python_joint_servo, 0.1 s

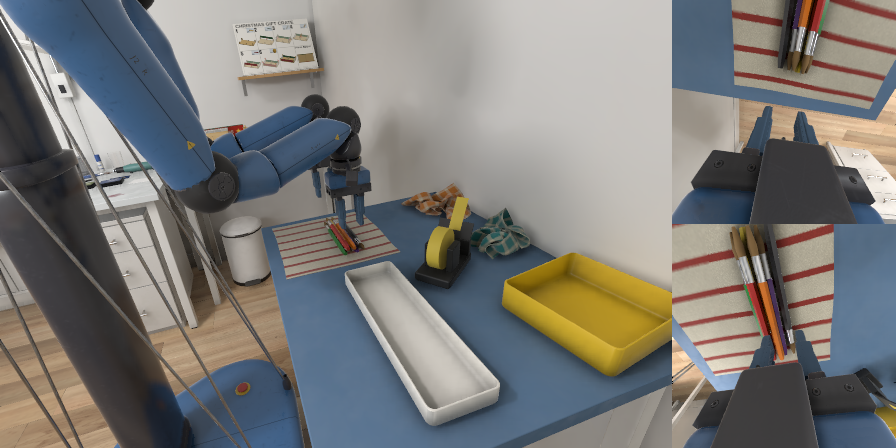R joints -33 15 87 0 -102 -59, 458 26 59, 0 0 -100, 100 4 0, 33. L joints 3 2 107 4 -109 -89, 440 217 75, 0 -7 -100, -100 -4 0, 33. Torso joints 710. Base. Camera 275 -688 397, 18 89 -42, 97 -24 -10
right.servo_j([-0.569, 0.264, 1.515, 0.001, -1.779, -1.038])
right.gripper.move(0.033)
left.servo_j([0.050, 0.030, 1.863, 0.078, -1.896, -1.559])
left.gripper.move(0.033)
torso.move(0.710)
base.move(0.000, 0.000, 0.000)

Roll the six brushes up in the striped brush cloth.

right.servo_j([-0.509, 0.284, 1.485, 0.000, -1.769, -1.097])
right.gripper.move(0.036)
left.servo_j([-0.060, 0.105, 1.752, 0.031, -1.855, -1.464])
left.gripper.move(0.036)
